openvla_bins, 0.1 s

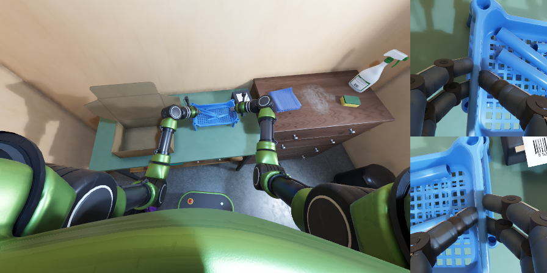R 184 -162 929, -17 -6 98, 98 -3 17, 0, tips 0 -7 144, 12 11 146, -12 5 145. L -70 -137 916, 7 -9 99, 98 -16 -8, 0, tips 0 6 144, 12 -13 146, -12 -5 145. Base. Camera 1661, 0 -44 -90

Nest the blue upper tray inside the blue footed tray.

127 128 136 128 128 128 0 128 128 128 128 128 128 128 128 128 128 128 135 128 128 128 0 128 128 128 128 128 128 128 128 128 128 128 128
